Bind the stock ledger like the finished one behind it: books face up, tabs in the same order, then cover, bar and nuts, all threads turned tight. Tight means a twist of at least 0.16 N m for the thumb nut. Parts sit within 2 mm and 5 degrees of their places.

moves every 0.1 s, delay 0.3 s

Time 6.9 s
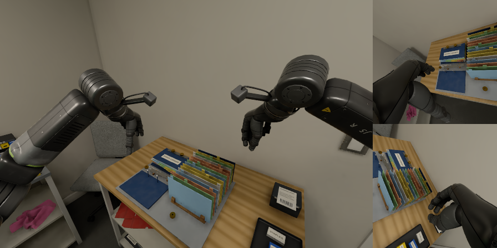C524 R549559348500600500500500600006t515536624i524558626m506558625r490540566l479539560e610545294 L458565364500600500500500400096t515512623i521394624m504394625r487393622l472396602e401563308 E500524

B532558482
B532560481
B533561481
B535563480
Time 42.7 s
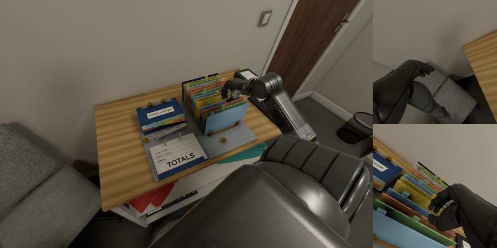C551 R549617389490597522461476589007t515535624i524558625m506558626r490541566l478539560e600607295 L385557312500600500562500421096t515512623i521394624m504394625r487393622l472396602e378554233 E462550

R499517498
R499517498
R499514499
R499510499
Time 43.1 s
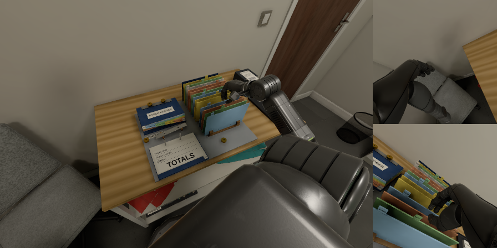C551 R549620389490597522461476589007t515535624i524558625m506558626r490541566l478539560e599607294 L385557312500600500562500421096t515512623i521394624m504394625r487393622l472396602e378554233 E462550

R499508499
R499507499t500500501
R499507499
Rt500496501
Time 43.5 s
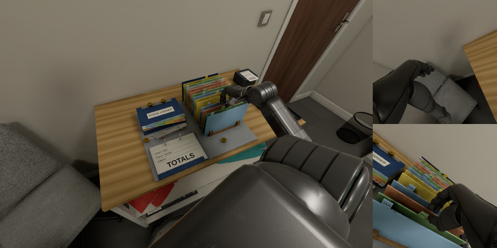C551 R548625389490597522461476589006t515536624i524558625m506558626r490541566l478539560e598609292 L385557312500600500562500421096t515512623i521394624m504394625r487393622l472396602e378554233 E462550

Rt500495501
Rt500493502
hold
Rt500497501i500498500m500497499
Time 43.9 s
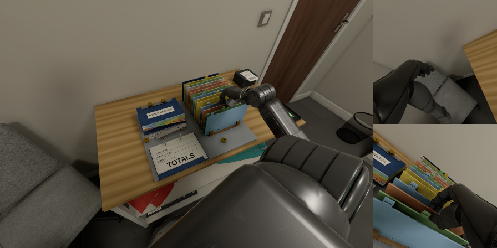C550 R548627389490597522461476589003t515540623i524558625m506558626r490541566l478539560e598610291 L385557312500600500562500421096t515512623i521394624m504394625r487393622l472396602e378554233 E462550

Rt500502501i500496500m500494500
Ri500495500
Rt500497501m500500499
Rt501506497i499497498m499496497l501500499
Rt502514494i498494497m499493496r500500497l501500497
Rt502519492i498491496m499490495
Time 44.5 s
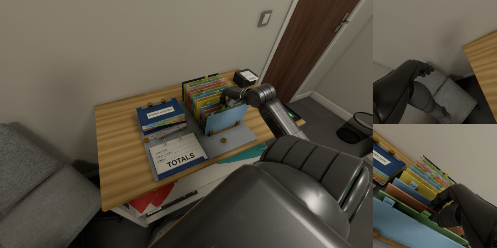C550 R548627389490597522461476589000t515540625i524555626m507555626r490541566l478539560e598610291 L385557312500600500562500421096t515512623i521394624m504394625r487393622l472396602e378554233 E462550

Rt502517493r500500497l501500497
R500497500r500500497l501500498
R499489500l500500498
R499478500r500500497l500500498
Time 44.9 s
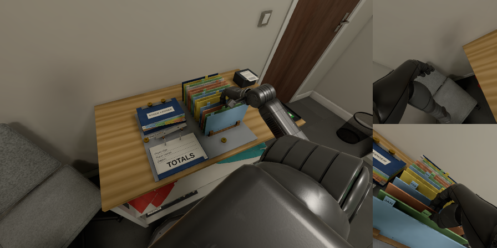C550 R548627389490597522461476589000t515542623i524555625m506555625r490540563l479539557e598610291 L385557312500600500562500421096t515512623i521394624m504394625r487393622l472396602e378554233 E462550

R499468500
R499461500r500501497l500501498
R499452499
R499444499
